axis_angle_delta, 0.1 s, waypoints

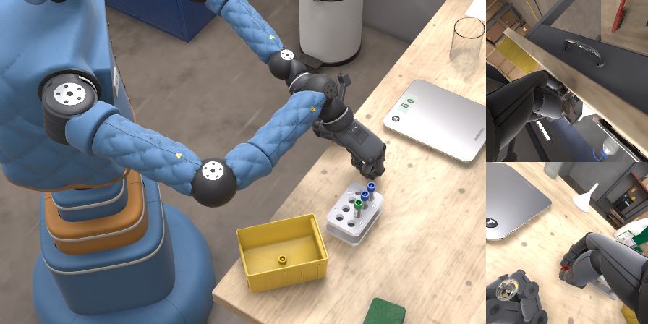R 655 -342 17, 0 0 -100, 70 -72 0, 8, tips 17 34 123, 24 57 125, 6 58 124, -14 43 56. L 659 -237 30, 88 -48 -3, 46 82 33, 0, tips 27 -50 119, 25 -60 123, 6 -32 82, -13 -48 117. Camera 314 -1375 1409, 5 62 -78, 98 -17 -7

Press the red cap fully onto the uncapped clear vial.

right position: 0.0 0.0 1.5; gripper: 0.0; thumb: 0.2 2.2 -0.8; index: -0.1 -1.2 -0.5; middle: 0.0 -1.1 -0.5; ring: 0.0 0.0 0.0
left position: 0.0 0.1 0.0; gripper: 0.0; thumb: -0.1 -1.4 -0.8; index: -0.1 1.2 -0.4; middle: 0.0 -0.5 1.0; ring: 0.1 0.9 -0.7
